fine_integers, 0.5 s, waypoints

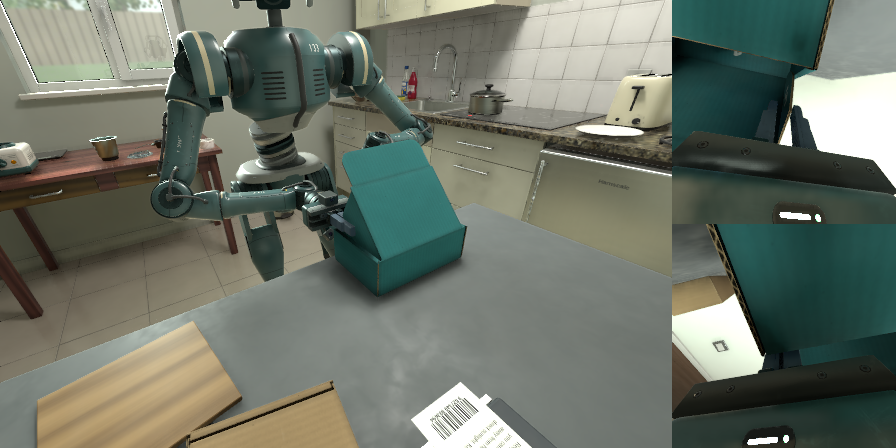R 478 -69 904, 100 0 1, 0 100 -1, 2. L 468 145 931, 95 -2 -31, 3 100 2, 20. Base. Camera 925 -370 1203, -76 45 -47, 52 85 -4
47836,-6908,90395,-93,15612,-69,213,46810,14460,93075,394,18825,-3,2023,0,0,0

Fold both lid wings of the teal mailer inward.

47834,-6903,90202,-88,15727,-121,44,42981,17426,95035,1799,19300,-11,2023,-9,29,3
